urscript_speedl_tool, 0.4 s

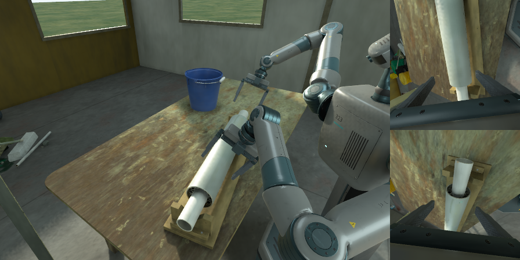R 290 550 1140, -42 83 -37, 88 28 -39, 128. L 87 544 617, -46 87 20, 79 50 -36, 128. Camera 767, 0 53 85, 100 1 0

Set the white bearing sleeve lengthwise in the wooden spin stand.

speedl(in_tool([0.000, -0.001, 0.002, 0.00, 0.00, 0.00]), a=5) # right
rq_move(0) # right
speedl(in_tool([0.001, 0.000, 0.002, 0.00, 0.00, 0.00]), a=5) # left
rq_move(0) # left
